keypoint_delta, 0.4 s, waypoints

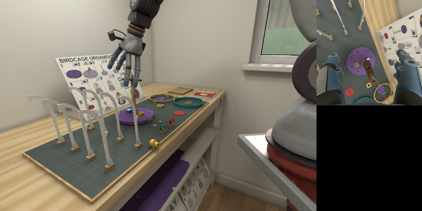R -139 100 660, -40 91 9, -55 -31 78, 126, tips 19 -74 147, 18 73 147, -18 74 147, -18 -74 147. Base. Camera 1105, -1 33 95, 100 2 0

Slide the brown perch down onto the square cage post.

R482487516566492520555541481t500514499i500488499m500487499r500512499 B500500500
